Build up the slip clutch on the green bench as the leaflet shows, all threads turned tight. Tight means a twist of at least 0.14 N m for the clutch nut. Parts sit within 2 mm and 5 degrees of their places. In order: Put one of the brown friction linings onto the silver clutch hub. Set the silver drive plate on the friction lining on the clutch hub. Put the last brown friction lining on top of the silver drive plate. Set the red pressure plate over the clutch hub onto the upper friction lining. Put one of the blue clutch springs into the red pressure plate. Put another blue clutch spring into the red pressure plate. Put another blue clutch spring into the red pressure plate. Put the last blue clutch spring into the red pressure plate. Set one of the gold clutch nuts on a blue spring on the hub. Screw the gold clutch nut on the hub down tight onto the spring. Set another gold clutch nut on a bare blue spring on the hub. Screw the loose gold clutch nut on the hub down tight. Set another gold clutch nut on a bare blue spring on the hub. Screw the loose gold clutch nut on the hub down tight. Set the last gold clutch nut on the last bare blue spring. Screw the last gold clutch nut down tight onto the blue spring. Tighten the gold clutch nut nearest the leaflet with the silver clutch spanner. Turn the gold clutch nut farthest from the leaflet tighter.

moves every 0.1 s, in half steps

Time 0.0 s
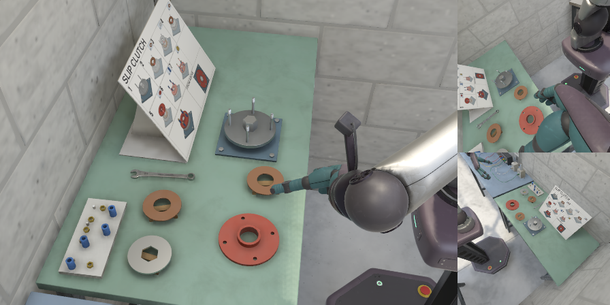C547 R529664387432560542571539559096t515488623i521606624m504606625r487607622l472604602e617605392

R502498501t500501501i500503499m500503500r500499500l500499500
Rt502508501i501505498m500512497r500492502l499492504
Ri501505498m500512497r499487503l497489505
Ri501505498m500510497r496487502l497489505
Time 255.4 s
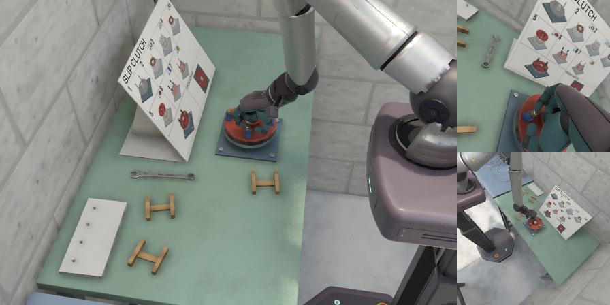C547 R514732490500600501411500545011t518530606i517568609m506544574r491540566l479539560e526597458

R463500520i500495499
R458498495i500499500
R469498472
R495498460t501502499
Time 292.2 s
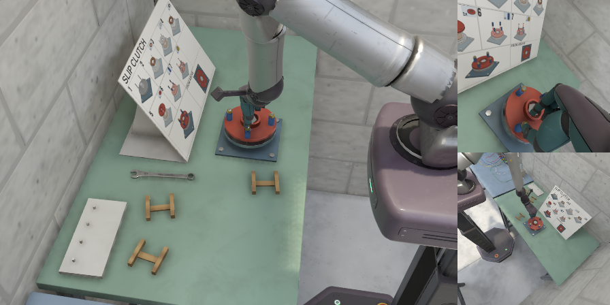C547 R511723490500600501485499599011t520529621i514568629m507543572r490540565l478539557e513592425

Ri499501500m499500502
Ri499501499r500500501l500500502
R502498500t499501501m500501501
hold
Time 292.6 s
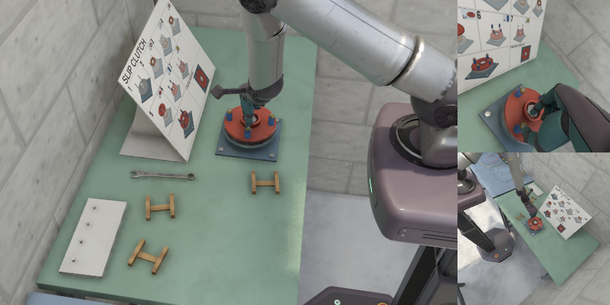C547 R511722490500600501485499599013t517527623i514568628m506543574r490540566l478539559e513591425

Rt499501501i500499499
Rl501500500
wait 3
R502500502
hold
Rt499500501
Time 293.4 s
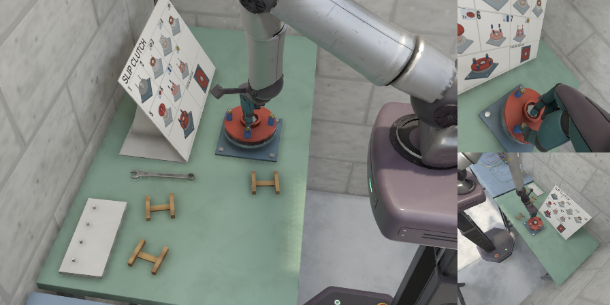C547 R511722490500600500485499599012t516528624i515566627m507544574r490540566l479539559e513591425

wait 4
Rt500498500i499503500
Rt500488502i499515502
Rt500474502i499528500
Rt500467499i499533496
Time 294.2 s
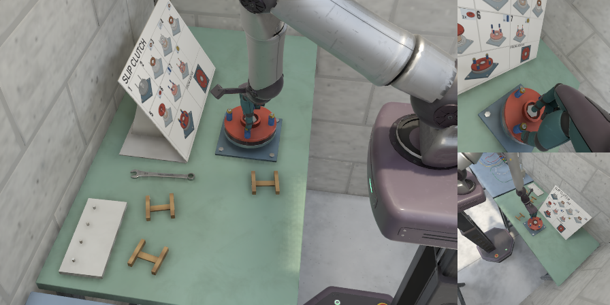C547 R511722490500600500485499599031t515516627i513581629m507544574r490540566l479539559e513591425

Rt500471496i500525495
Ri501514496
hold
hold
